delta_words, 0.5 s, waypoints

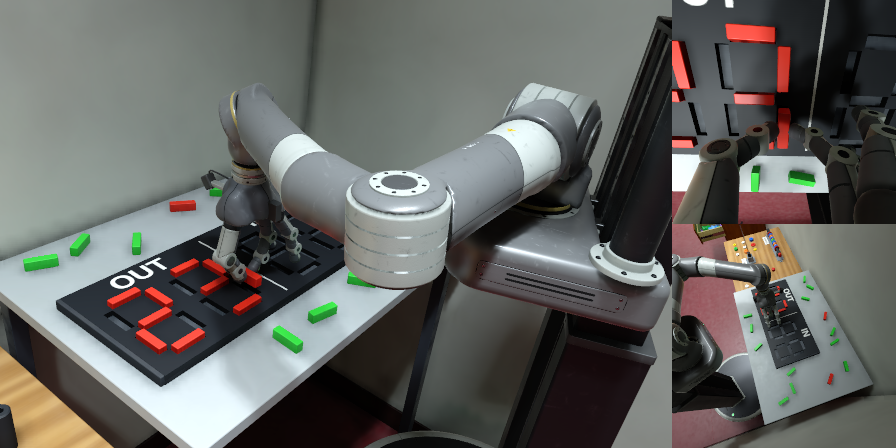R -90 581 874, 1 100 2, 60 -2 80, 10, tips 0 -18 175, 30 95 176, 0 15 177, -30 94 176. Camera 1439, 5 48 88, 99 -11 0

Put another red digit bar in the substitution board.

R left 1 near 2 tipaway 0 close 10t500510496i500501500m500484493r500501500
